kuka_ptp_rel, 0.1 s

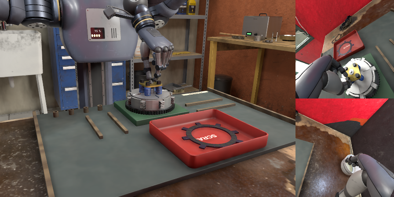R joints 109 69 -70 117 -102 107 -117, 461 -346 297, 0 0 -100, 92 -39 0, 96, tips 15 -12 123, 21 106 124, 4 106 125, -13 107 122, -28 104 102. L joints 124 19 -117 128 74 -78 125, 432 59 107, 0 0 -100, -96 -28 0, 4, tips 18 -32 124, 16 -58 125, 7 -45 63, -10 -43 56, -22 -42 51. Torso joints 520. Camera 1060 -233 268, -87 38 -31, 40 92 2

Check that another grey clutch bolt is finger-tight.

R: PTP_REL {A1 0.02, A2 0.07, A3 0.03, A4 0.05, A5 0.04, A6 0.00, A7 -0.01}
L: PTP_REL {A1 1.27, A2 0.03, A3 1.38, A4 -1.02, A5 2.93, A6 -1.43, A7 -0.25}
L: GRIP(4.5)
L: SET_index({index_x -0.2, index_y -1.9, index_z 0.6})
